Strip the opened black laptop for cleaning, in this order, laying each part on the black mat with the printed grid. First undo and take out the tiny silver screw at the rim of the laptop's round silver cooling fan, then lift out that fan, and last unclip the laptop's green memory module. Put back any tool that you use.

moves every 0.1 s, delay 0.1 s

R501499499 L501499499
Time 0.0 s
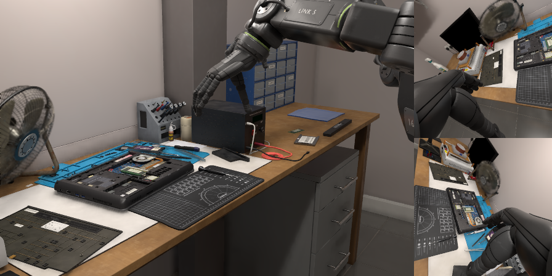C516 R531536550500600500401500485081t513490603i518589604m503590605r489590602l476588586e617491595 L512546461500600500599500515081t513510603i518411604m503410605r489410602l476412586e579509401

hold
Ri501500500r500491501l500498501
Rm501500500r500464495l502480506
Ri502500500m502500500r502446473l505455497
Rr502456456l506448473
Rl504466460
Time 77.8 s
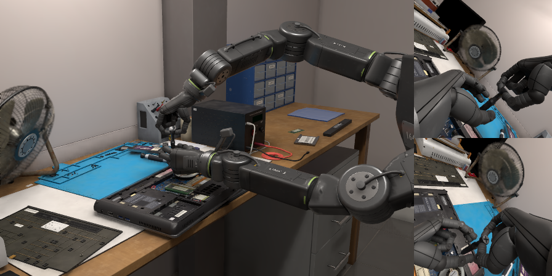C516 R481577520495600496400496505002t513528589i515548591m505538553r491536547l482535543e565521568 L483583518463499593593500537023t513478605i520443606m505443605r492466555l482467550e580583442

R501500500501545500500
R502500500501546500500
R502501500501546500500e485498453
R503501499501544500500e488495448
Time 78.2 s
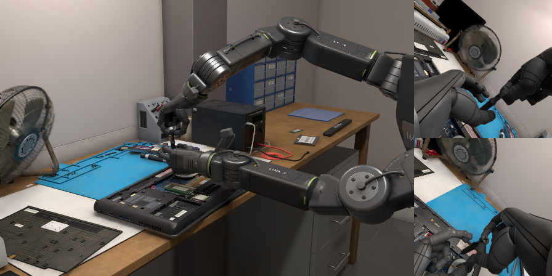C516 R482577520495600499415496553002t513528589i515548591m505538553r491536547l482535543e561518558 L482584518463499593593500537023t513478605i520443606m505443605r492466555l482467550e580583442

R503500498501531500500
R502500498501518500500
hold
hold
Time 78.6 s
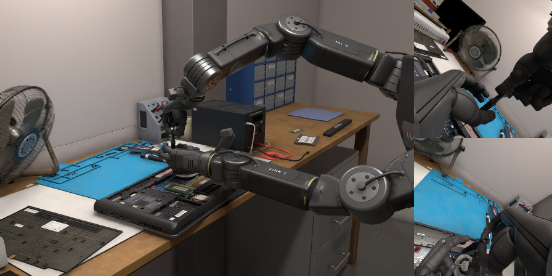C516 R482577520495600501442496581002t512528589i515548591m505538553r491536547l482535543e558517545 L482584518463499593593500537023t513478605i520443606m505443605r492466555l482467550e580583442

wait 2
R501502499
R501503499
R501504499
R502505499500497500500
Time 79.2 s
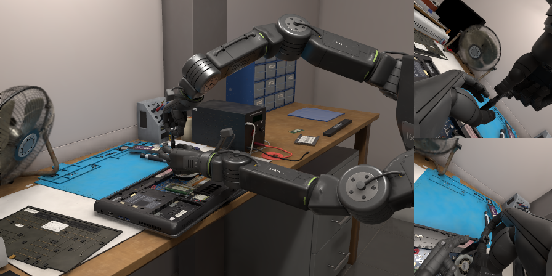C516 R482577521495600502444495582002t512528589i515548591m505538553r491536547l482535543e558517544 L483583518463499593593500537023t513478605i520443606m505443605r492466555l482467550e580583442

R502504499500487499500t506513494i503488493
R502504500500475499500e506495522
R501504501500466499500e509495530
R502504501500461499500e510501537
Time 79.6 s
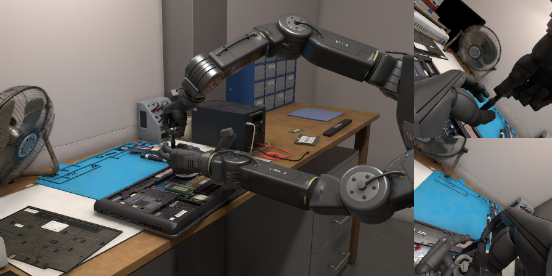C516 R482577520494600501434495575002t514528589i515548590m505538553r491536547l482535543e559516547 L483583518463499593593500537023t513478605i520443606m505443605r492466555l482467550e580583442

R502504500500459499500e509514543
R501504500500459499500e509522544
R500503501500459500500e509521539
R500503501500459500500
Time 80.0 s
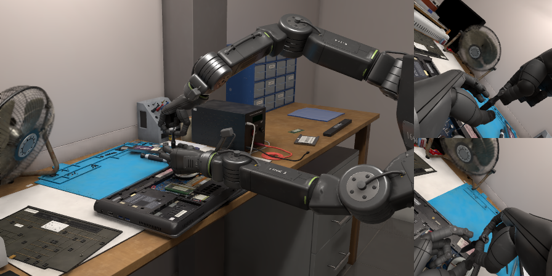C516 R482578520496600499408496539003t517528588i516548590m505538553r491536547l482535543e562518560 L483583518463499593593500537023t513478605i520443606m505443605r492466555l482467550e580583442

R500503500500459500500
R500503500500459500500t499513496i502488495
R499503500500459500500
R499503500500460501500
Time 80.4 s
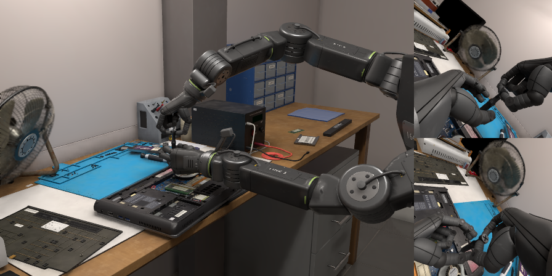C516 R482578521497600497401497489003t518528589i516548590m505538553r491536547l482535543e565524572 L483583518463499593593500537023t513478605i520443606m505443605r492466555l482467550e580583442

R499504499499460501500t500513494i502487493
R499504499499459500500
R499504500499459500500
R500504499500459500500e489523488
